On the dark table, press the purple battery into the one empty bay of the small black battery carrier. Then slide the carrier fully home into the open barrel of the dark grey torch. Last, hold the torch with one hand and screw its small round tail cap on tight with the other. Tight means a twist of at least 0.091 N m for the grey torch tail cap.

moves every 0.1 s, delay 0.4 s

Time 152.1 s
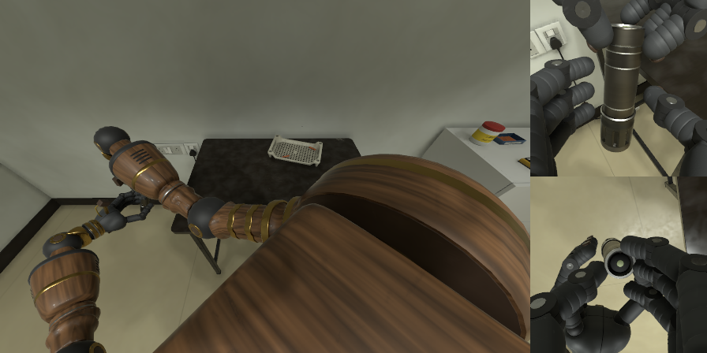C547 R389629357484599503596516477020t500482646i523511645m500519648r477511645e468595311 L384643354544532584584520449042t500531645i523471647m500471647r477471647e416615243

Rr500499500 L500494495489496508500
Rt500510497 L500494495488496508500
L500494495488496507500
L501493496489496507500
L501494496490497507500
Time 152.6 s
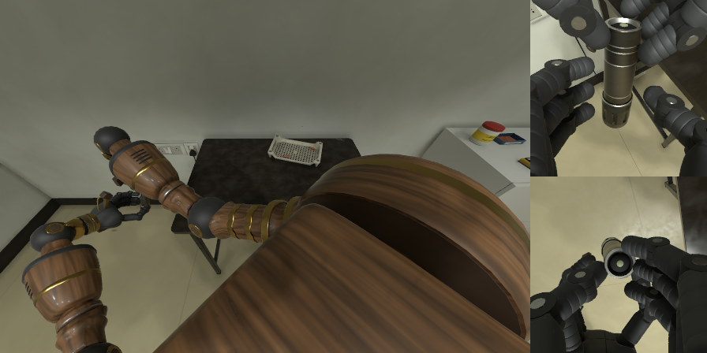C547 R389629357484599503596516477020t500481646i523511645m500519648r477511645e468595311 L383641351531554578585522452042t500531645i523471647m500471647r477471647e422619242

Rt500508497r500501500 L501496498494498505500
L500498499
Ri500501500
Rm500487495
L500500500501500499500
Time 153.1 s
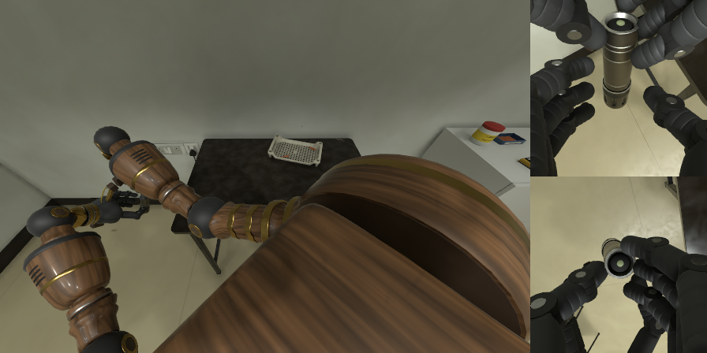C547 R389629357484599503596516477020t500482646i523511645m500519648r477510645e468595311 L383638348517572568585523453042t500531645i523471647m500471647r477471647e428618247

Rm500486495 L500502502505501497500
Rt500509497i500499500 L500505503508502495500
Rr500499500 L500506503510502493500
L500505504511502493500
L501505505511502494500
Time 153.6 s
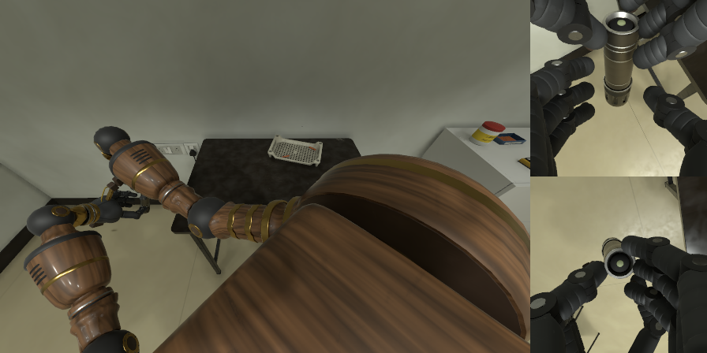C547 R389629357484599503596516477021t500481646i523512645m500519648r477511645e468595310 L383638348517571568586523454042t500531645i523471647m500471647r477471647e428618247

L501505505510502494500
L501505504510502493500
L501504504510502493500
L501503504510502494500
L501502504509501495500
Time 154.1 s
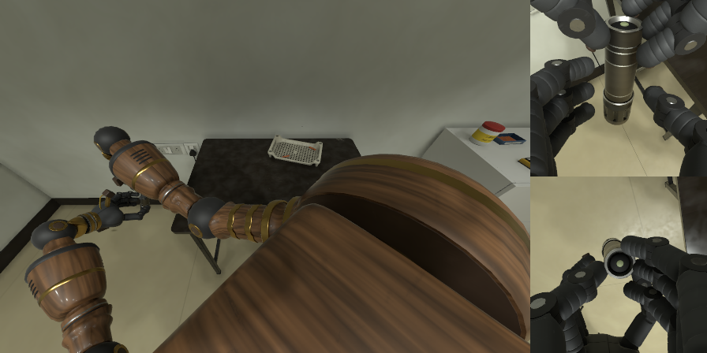C547 R389629357484599503596516477020t500481646i523511645m500519648r477510645e468595311 L383641351528555579586522454042t500531645i523471647m500471647r477471647e425620243

L501501503506501497500
L501501501
L500500500501500499500
hold
hold
